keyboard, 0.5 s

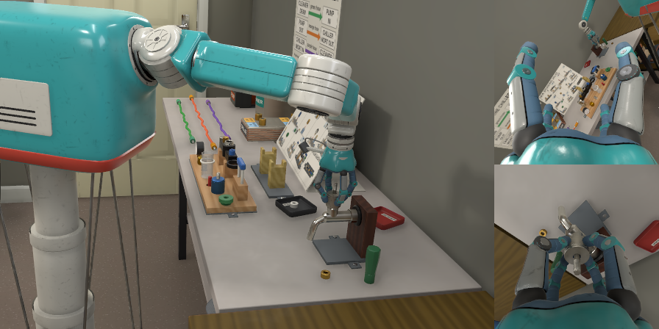R 231 525 1186, 1 100 1, 97 -1 25, 27, tips 0 -20 123, 21 0 123, 0 21 123, -20 0 123. L -472 260 1626, 90 7 -44, -44 4 -90, 126, tips 0 73 123, 73 0 123, 0 -73 123, -73 0 123. Base. Camera 1561, 2 36 93, 100 -5 0

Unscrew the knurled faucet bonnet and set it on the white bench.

R> r4 q38 x14
